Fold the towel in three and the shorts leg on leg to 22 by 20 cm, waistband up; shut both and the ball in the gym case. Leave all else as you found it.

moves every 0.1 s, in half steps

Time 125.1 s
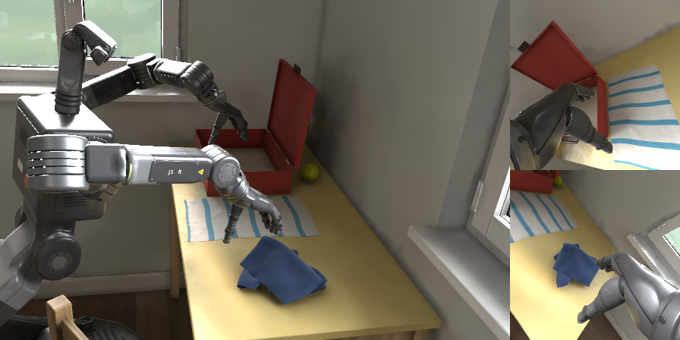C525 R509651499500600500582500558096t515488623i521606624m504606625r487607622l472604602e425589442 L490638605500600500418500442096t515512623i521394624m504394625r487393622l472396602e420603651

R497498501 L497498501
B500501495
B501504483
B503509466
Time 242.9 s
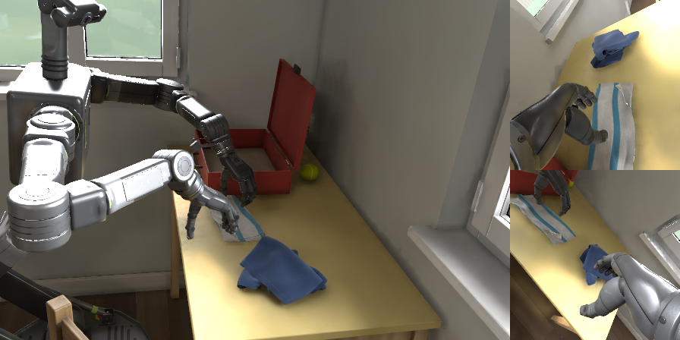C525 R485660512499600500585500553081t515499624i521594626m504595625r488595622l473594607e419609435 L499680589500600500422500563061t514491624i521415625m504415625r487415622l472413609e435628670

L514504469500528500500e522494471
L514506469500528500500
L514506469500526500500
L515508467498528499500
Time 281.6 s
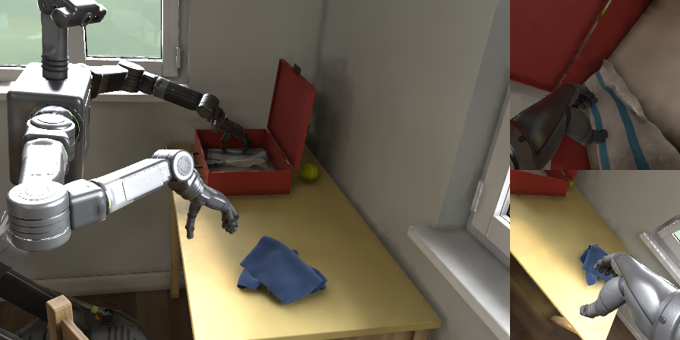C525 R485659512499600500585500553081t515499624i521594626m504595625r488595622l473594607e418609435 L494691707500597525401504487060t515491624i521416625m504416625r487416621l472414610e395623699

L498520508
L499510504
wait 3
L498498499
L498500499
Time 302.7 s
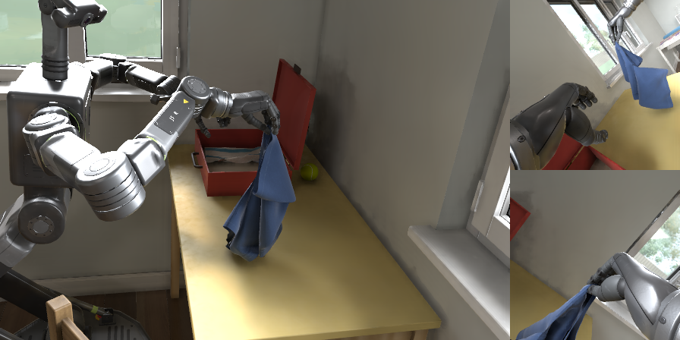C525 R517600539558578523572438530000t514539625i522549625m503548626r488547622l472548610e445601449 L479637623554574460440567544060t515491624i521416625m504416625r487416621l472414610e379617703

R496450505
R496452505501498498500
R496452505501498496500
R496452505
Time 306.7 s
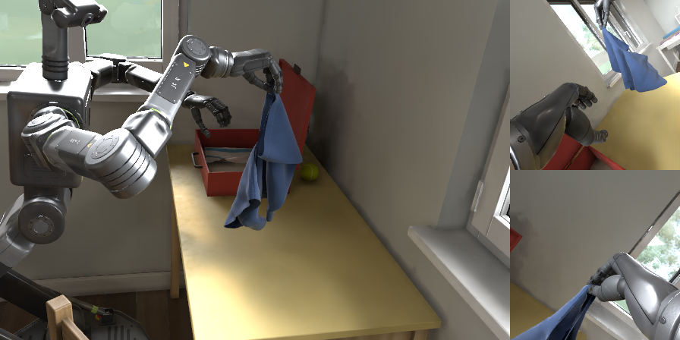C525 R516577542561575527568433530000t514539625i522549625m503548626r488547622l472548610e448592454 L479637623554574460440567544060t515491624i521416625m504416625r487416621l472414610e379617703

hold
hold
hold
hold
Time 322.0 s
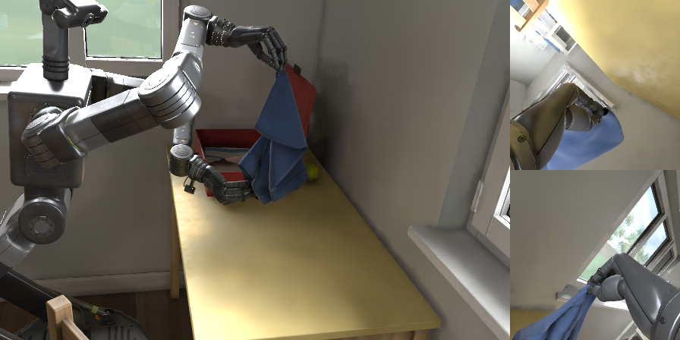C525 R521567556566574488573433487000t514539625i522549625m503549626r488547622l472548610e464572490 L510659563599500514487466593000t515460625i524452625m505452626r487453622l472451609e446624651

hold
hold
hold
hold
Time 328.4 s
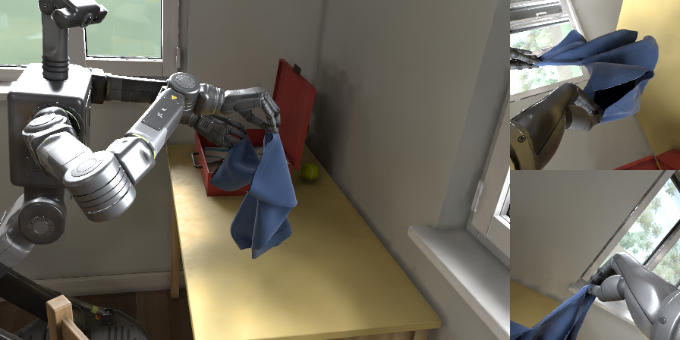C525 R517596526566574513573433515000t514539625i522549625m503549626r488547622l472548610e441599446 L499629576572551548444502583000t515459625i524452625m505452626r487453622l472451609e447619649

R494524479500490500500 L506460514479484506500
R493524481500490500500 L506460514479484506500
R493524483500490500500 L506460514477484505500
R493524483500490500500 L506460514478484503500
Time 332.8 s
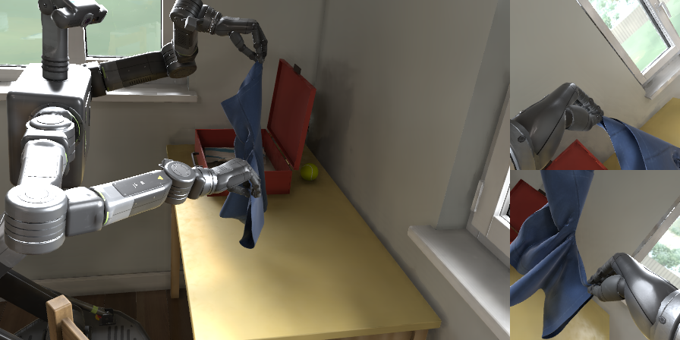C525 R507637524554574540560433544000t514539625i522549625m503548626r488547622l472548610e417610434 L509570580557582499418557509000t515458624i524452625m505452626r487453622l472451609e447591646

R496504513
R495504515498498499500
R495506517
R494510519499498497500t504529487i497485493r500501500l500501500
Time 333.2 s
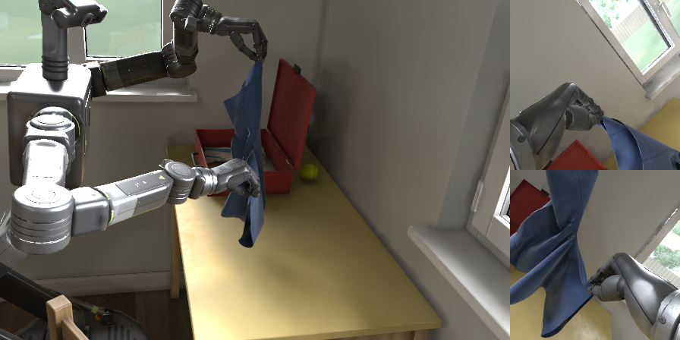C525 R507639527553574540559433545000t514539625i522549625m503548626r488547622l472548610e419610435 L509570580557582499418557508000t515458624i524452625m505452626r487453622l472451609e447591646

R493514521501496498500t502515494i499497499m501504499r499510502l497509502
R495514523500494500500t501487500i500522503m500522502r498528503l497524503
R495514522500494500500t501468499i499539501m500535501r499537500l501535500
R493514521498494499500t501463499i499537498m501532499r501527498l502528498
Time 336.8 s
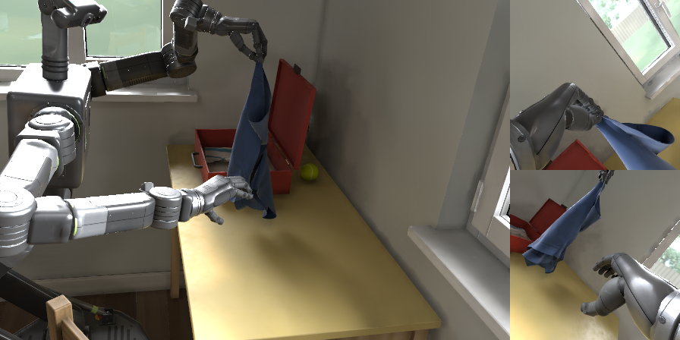C525 R496645517546574548551433554071t515504624i521590625m504590625r487590622l473588609e404611432 L508570580557582499418557508000t515458624i524452625m505452626r487453622l472451609e447591646

hold
hold
hold
hold
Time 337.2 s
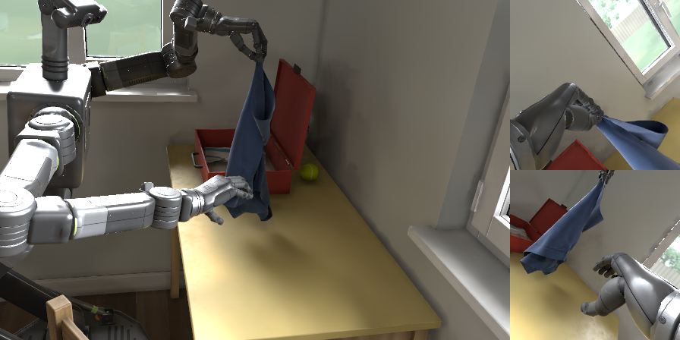C525 R496645517546574548551433554071t515504624i521590625m504590625r487590622l473588609e404611432 L508570580557582499418557509000t515458624i524452625m505452626r487453622l472451609e447591646

hold
hold
hold
hold
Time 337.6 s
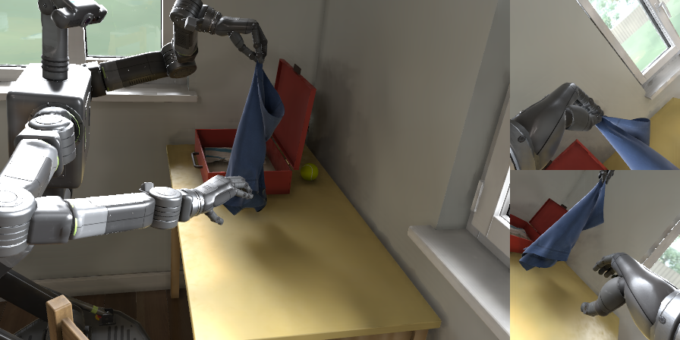C525 R496645517546574548551433554071t515504624i521590625m504590625r487590622l473588609e404611432 L508570580557582499418557509000t515458624i524452625m505452626r487453622l472451609e447591646

hold
hold
hold
hold
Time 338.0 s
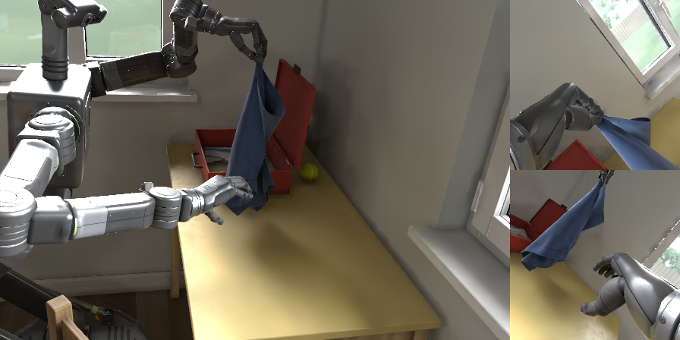C525 R496645517546574548551433554071t515504624i521590625m504590625r487590622l473588609e404611432 L508570580557582499418557508000t515458624i524452625m505452626r487453622l472451609e447591646

hold
hold
hold
hold
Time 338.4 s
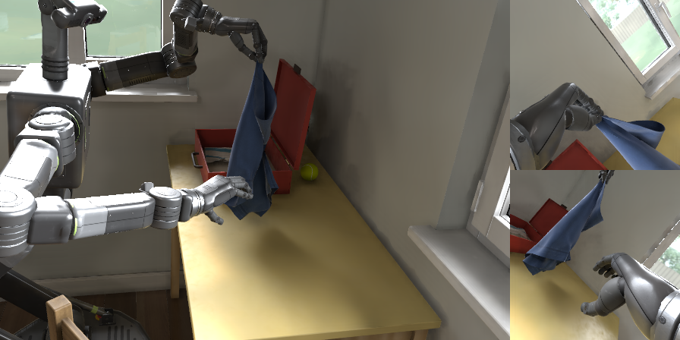C525 R496645516546574548551433554071t515504624i521590625m504590625r487590622l473588609e404611432 L508570580557582499418557508000t515458624i524452625m505452626r487453622l472451609e447591646

hold
hold
hold
hold
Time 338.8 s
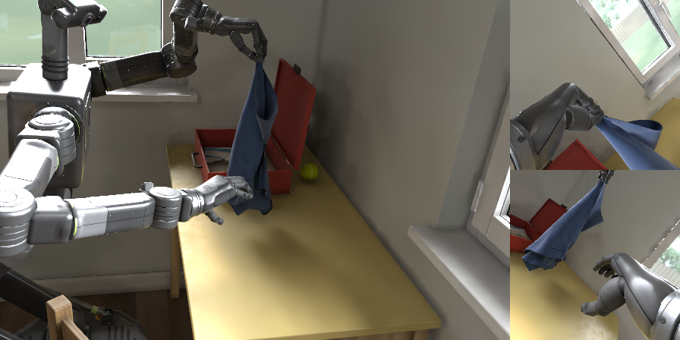C525 R496645517546574548551433554071t515504624i521590625m504590625r487590622l473588609e404611432 L508570580557582499418557508000t515458624i524452625m505452626r487453622l472451609e447591646

hold
hold
hold
hold
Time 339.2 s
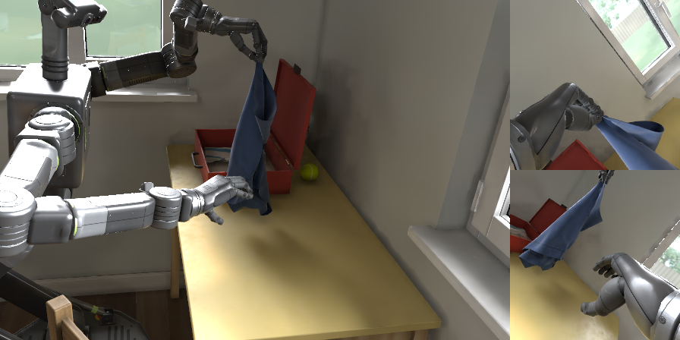C525 R496645517546574548551433554071t515504624i521590625m504590625r487590622l473588609e404611432 L508570580557582499418557508000t515458624i524452625m505452626r487453622l472451609e447591646

hold
hold
hold
hold
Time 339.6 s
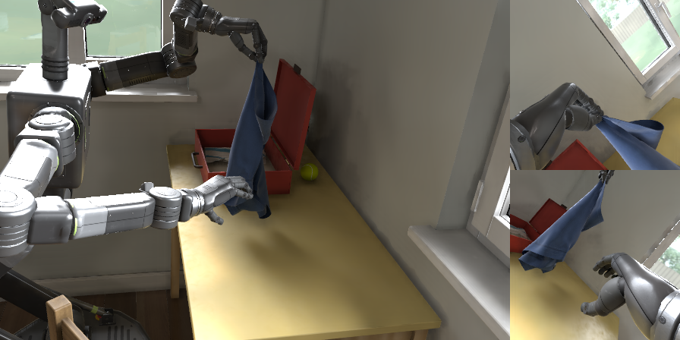C525 R496645516546574548551433554071t515504624i521590625m504590625r487590622l473588609e404611432 L508570580557582499418557508000t515458624i524452625m505452626r487453622l472451609e447591646

hold
hold
hold
hold
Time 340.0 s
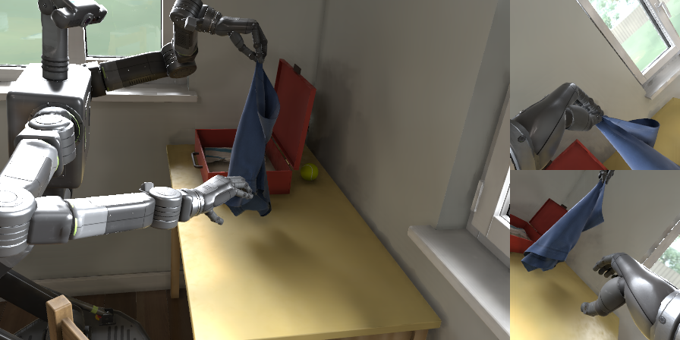C525 R496645517546574548551433554071t515504624i521590625m504590625r487590622l473588609e404611432 L508570580557582499418557508000t515458624i524452625m505452626r487453622l472451609e447591646

hold
hold
hold
hold
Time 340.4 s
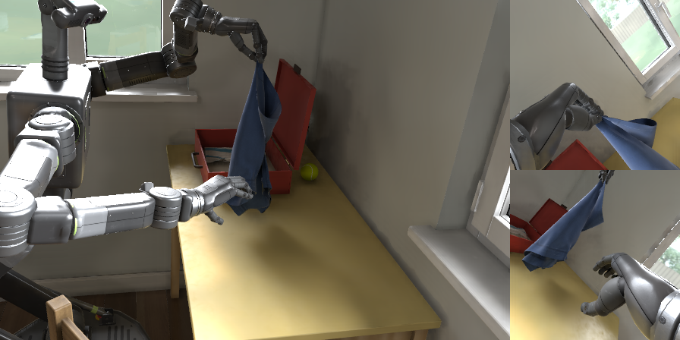C525 R496645517546574548551433554071t515504624i521590625m504590625r487590622l473588609e404611432 L508570580557582499418557508000t515458624i524452625m505452626r487453622l472451609e447591646

hold
hold
hold
hold
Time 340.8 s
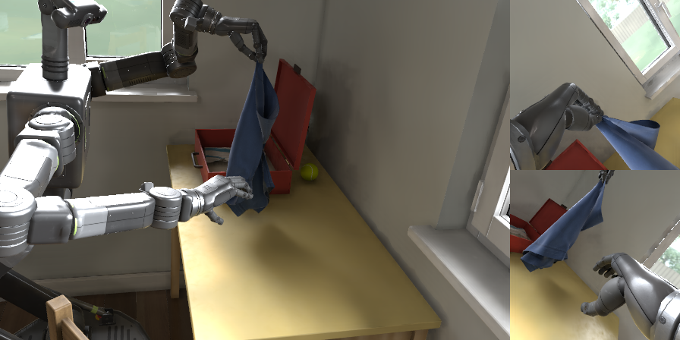C525 R496645517546574548551433554071t515504624i521590625m504590625r487590622l473588609e404611432 L508570580557582499418557508000t515458624i524452625m505452626r487453622l472451609e447591646

hold
hold
hold
hold
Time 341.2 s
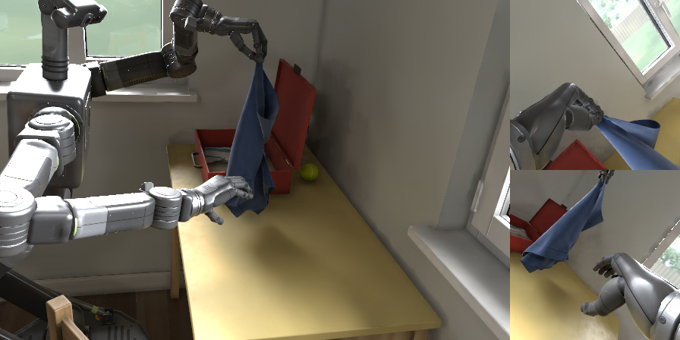C525 R496645517546574548551433554071t515504624i521590625m504590625r487590622l473588609e404611432 L508570580557582499418557508000t515458624i524452625m505452626r487453622l472451609e447591646

hold
hold
hold
hold
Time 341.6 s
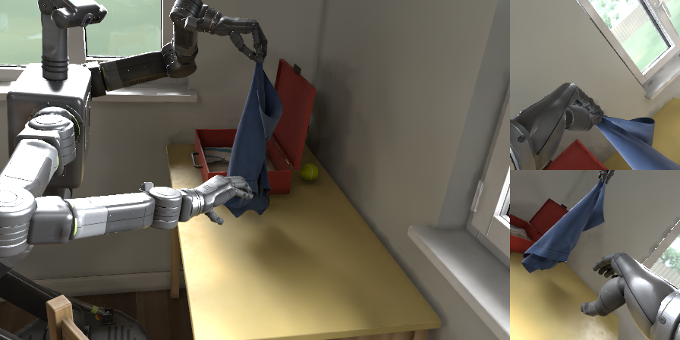C525 R496645517546574548551433554071t515504624i521590625m504590625r487590622l473588609e404611432 L508570580557582499418557508000t515458624i524452625m505452626r487453622l472451609e447591646

hold
hold
hold
hold
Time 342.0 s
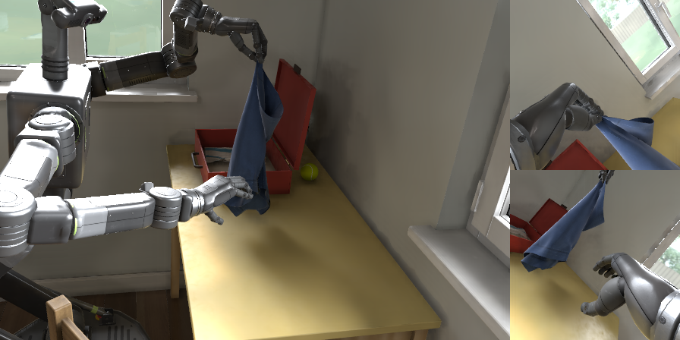C525 R496645517546574548551433554071t515504624i521590625m504590625r487590622l473588609e404611432 L508570580557582499418557508000t515458624i524452625m505452626r487453622l472451609e447591646

hold
hold
hold
hold
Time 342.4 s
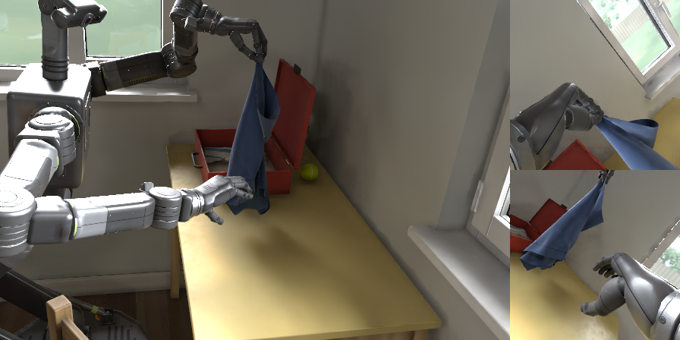C525 R496645517546574548551433554071t515504624i521590625m504590625r487590622l473588609e404611432 L508570580557582499418557508000t515458624i524452625m505452626r487453622l472451609e447591646

hold
hold
hold
hold
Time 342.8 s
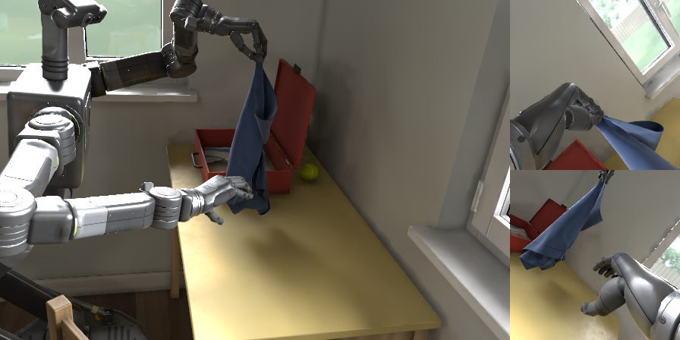C525 R496645517546574548551433554071t515504624i521590625m504590625r487590622l473588609e404611432 L508570580557582499418557508000t515458624i524452625m505452626r487453622l472451609e447591646

hold
hold
hold
hold
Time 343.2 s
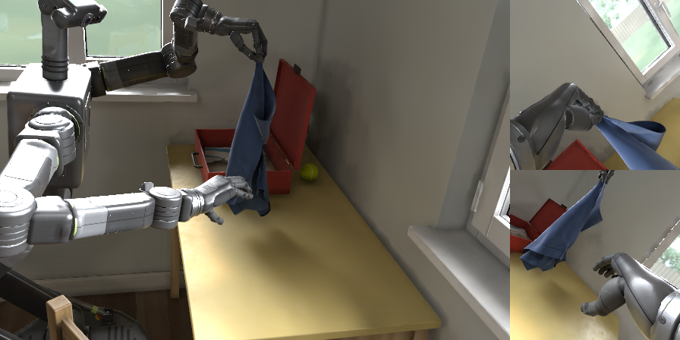C525 R496645517546574548551433554071t515504624i521590625m504590625r487590622l473588609e404611432 L508570580557582499418557508000t515458624i524452625m505452626r487453622l472451609e447591646

hold
hold
hold
hold
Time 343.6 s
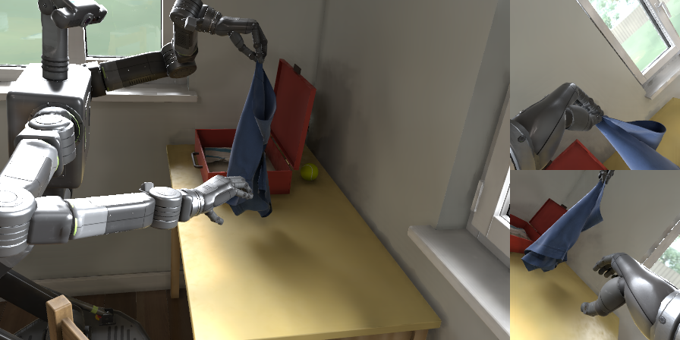C525 R496645517546574548551433554071t515504624i521590625m504590625r487590622l473588609e404611432 L508570580557582499418557508000t515458624i524452625m505452626r487453622l472451609e447591646

hold
hold
hold
hold
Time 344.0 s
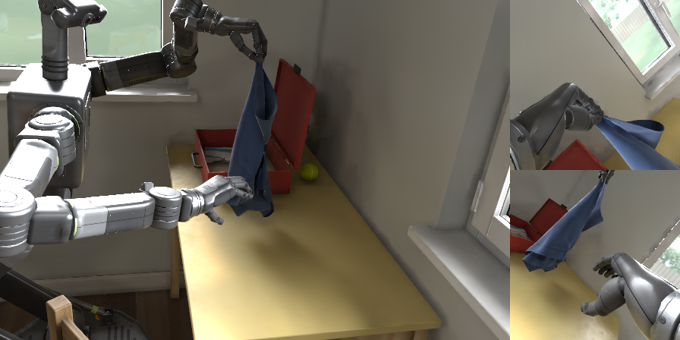C525 R496645517546574548551433554071t515504624i521590625m504590625r487590622l473588609e404611432 L508570580557582499418557508000t515458624i524452625m505452626r487453622l472451609e447591646

hold
hold
hold
hold
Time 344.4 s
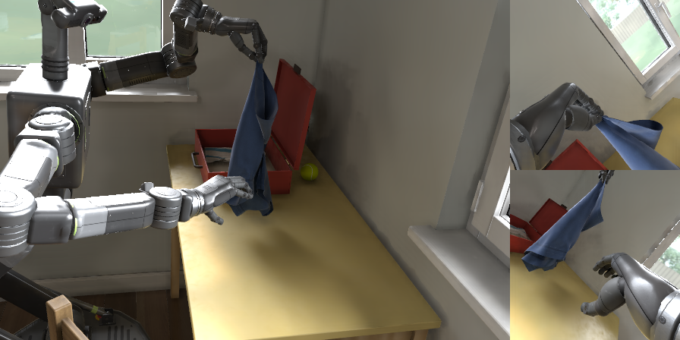C525 R496645517546574548551433554071t515504624i521590625m504590625r487590622l473588609e404611432 L508570580557582499418557508000t515458624i524452625m505452626r487453622l472451609e447591646

hold
hold
hold
hold
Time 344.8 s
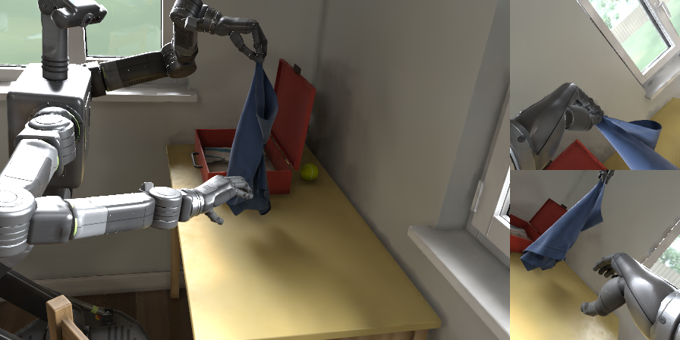C525 R496645517546574548551433554071t515504624i521590625m504590625r487590622l473588609e404611432 L508570580557582499418557508000t515458624i524452625m505452626r487453622l472451609e447591646

hold
hold
hold
hold
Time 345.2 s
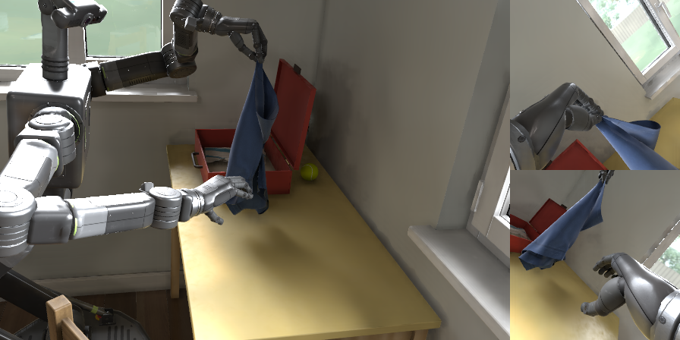C525 R496645517546574548551433554071t515504624i521590625m504590625r487590622l473588609e404611432 L508570580557582499418557508000t515458624i524452625m505452626r487453622l472451609e447591646

hold
hold
hold
hold
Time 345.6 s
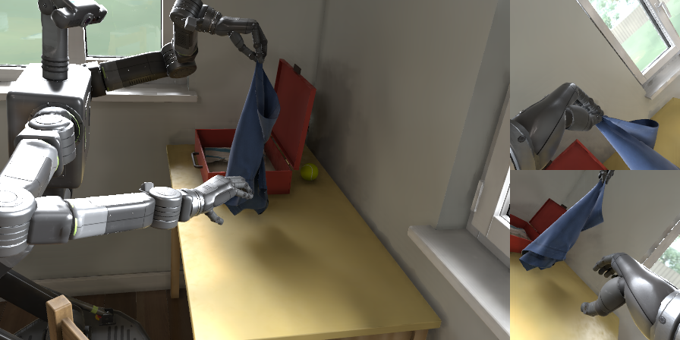C525 R496645517546574548551433554071t515504624i521590625m504590625r487590622l473588609e404611432 L508570580557582499418557508000t515458624i524452625m505452626r487453622l472451609e447591646

hold
hold
hold
hold
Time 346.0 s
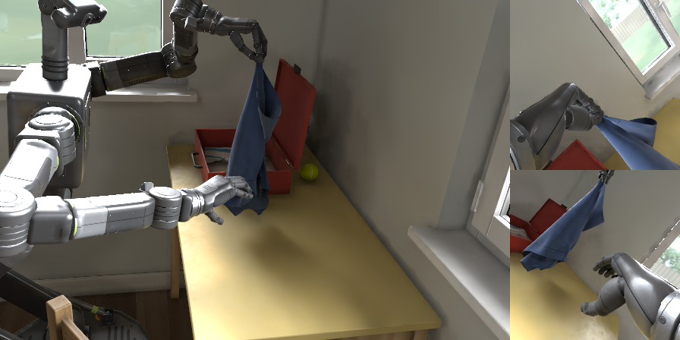C525 R496645517546574548551433554071t515504624i521590625m504590625r487590622l473588609e404611432 L508570580557582499418557508000t515458624i524452625m505452626r487453622l472451609e447591646

hold
hold
hold
hold
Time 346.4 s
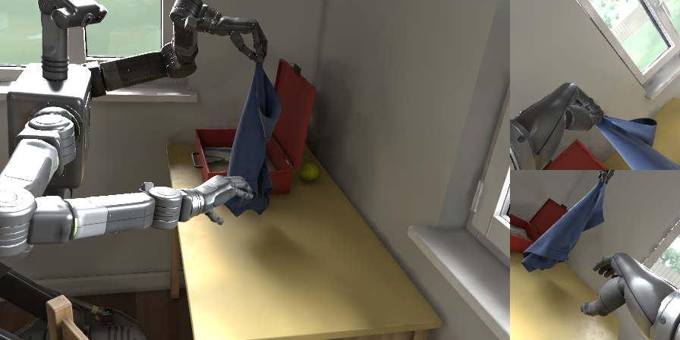C525 R496645517546574548551433554071t515504624i521590625m504590625r487590622l473588609e404611432 L508570580557582499418557508000t515458624i524452625m505452626r487453622l472451609e447591646

hold
hold
hold
hold
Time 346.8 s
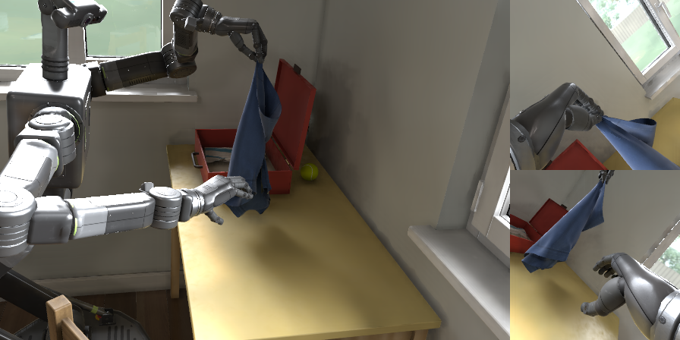C525 R496645517546574548551433554071t515504624i521590625m504590625r487590622l473588609e404611432 L508570580557582499418557508000t515458624i524452625m505452626r487453622l472451609e447591646

hold
hold
hold
hold
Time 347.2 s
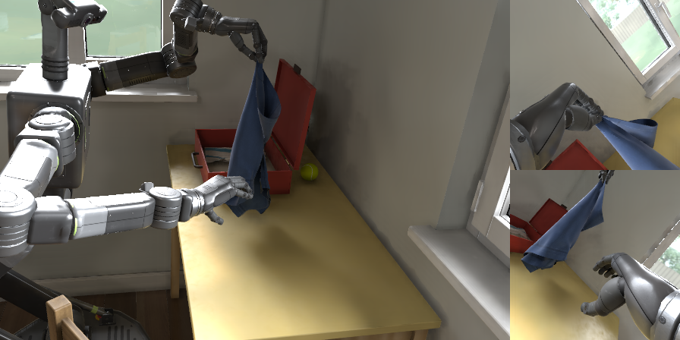C525 R496645517546574548551433554071t515504624i521590625m504590625r487590622l473588609e404611432 L508570580557582499418557508000t515458624i524452625m505452626r487453622l472451609e447591646

hold
hold
hold
hold
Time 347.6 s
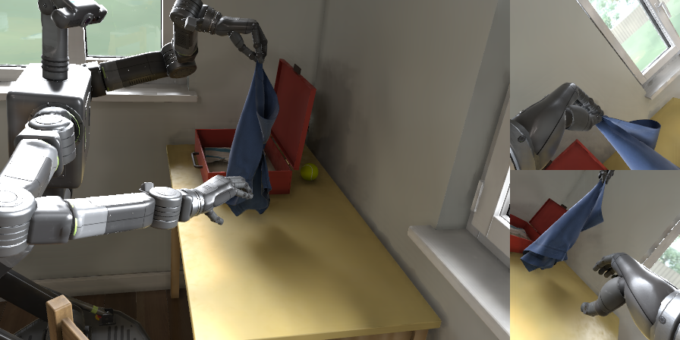C525 R496645517546574548551433554071t515504624i521590625m504590625r487590622l473588609e404611432 L508570580557582499418557508000t515458624i524452625m505452626r487453622l472451609e447591646

hold
hold
hold
hold
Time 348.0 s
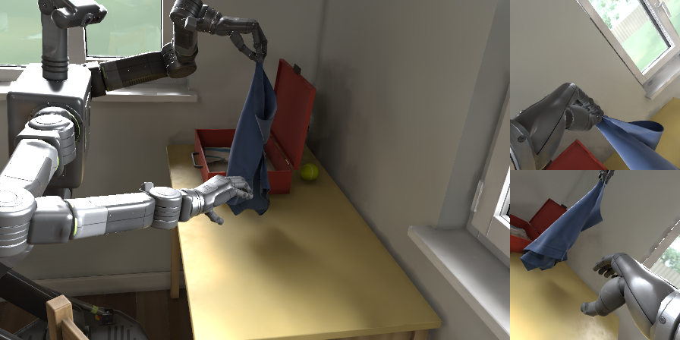C525 R496645517546574548551433554071t515504624i521590625m504590625r487590622l473588609e404611432 L508570580557582499418557508000t515458624i524452625m505452626r487453622l472451609e447591646

hold
hold
hold
hold
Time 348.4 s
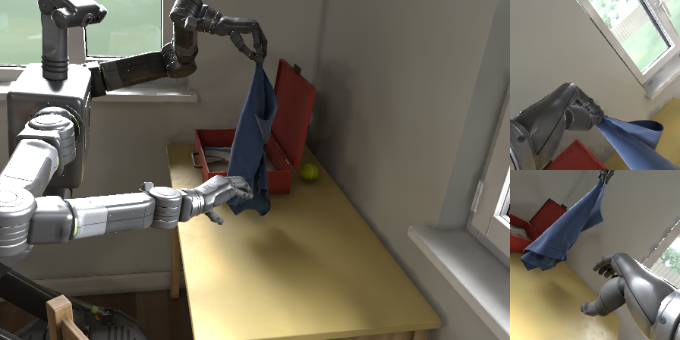C525 R496645517546574548551433554071t515504624i521590625m504590625r487590622l473588609e404611432 L508570580557582499418557508000t515458624i524452625m505452626r487453622l472451609e447591646

hold
hold
hold
hold
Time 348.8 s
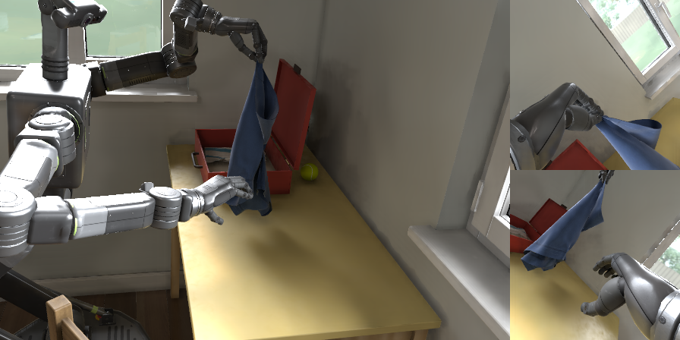C525 R496645517546574548551433554071t515504624i521590625m504590625r487590622l473588609e404611432 L508570580557582499418557508000t515458624i524452625m505452626r487453622l472451609e447591646

hold
hold
hold
hold
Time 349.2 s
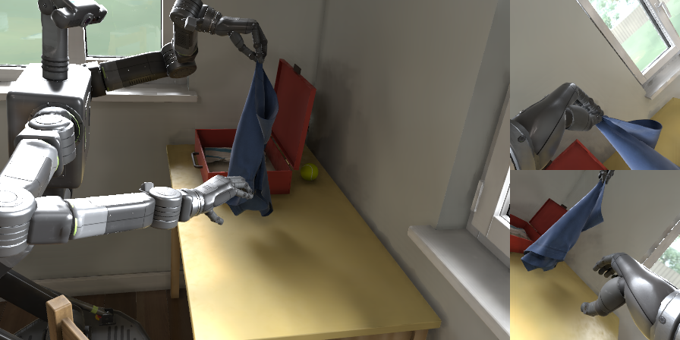C525 R496645517546574548551433554071t515504624i521590625m504590625r487590622l473588609e404611432 L508570580557582499418557508000t515458624i524452625m505452626r487453622l472451609e447591646

hold
hold
hold
hold
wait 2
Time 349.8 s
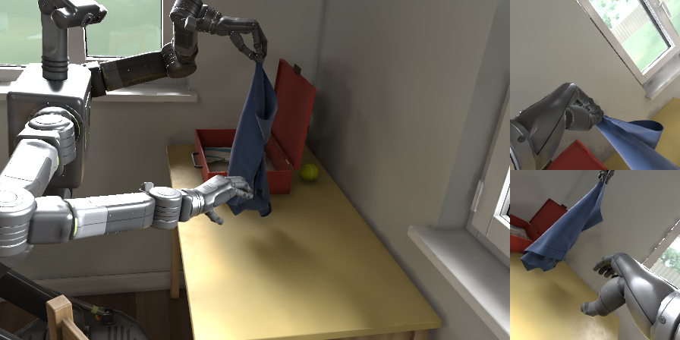C525 R496645517546574548551433554071t515504624i521590625m504590625r487590622l473588609e404611432 L508570580557582499418557508000t515458624i524452625m505452626r487453622l472451609e447591646

hold
hold
hold
hold
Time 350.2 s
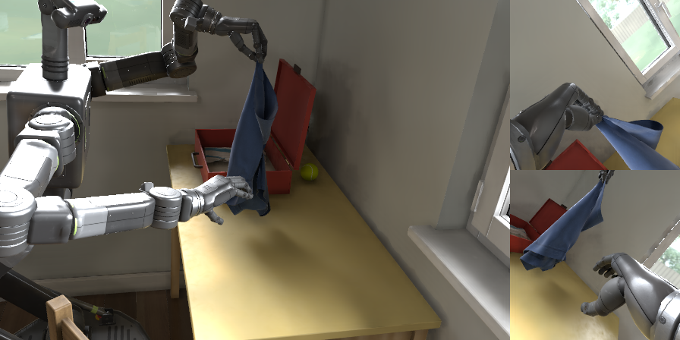C525 R496645517546574548551433554071t515504624i521590625m504590625r487590622l473588609e404611432 L508570580557582499418557508000t515458624i524452625m505452626r487453622l472451609e447591646

hold
hold
hold
hold
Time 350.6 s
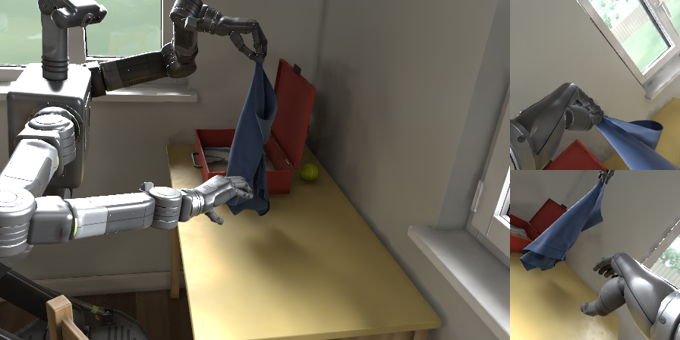C525 R496645517546574548551433554071t515504624i521590625m504590625r487590622l473588609e404611432 L508570580557582499418557508000t515458624i524452625m505452626r487453622l472451609e447591646

hold
hold
hold
hold
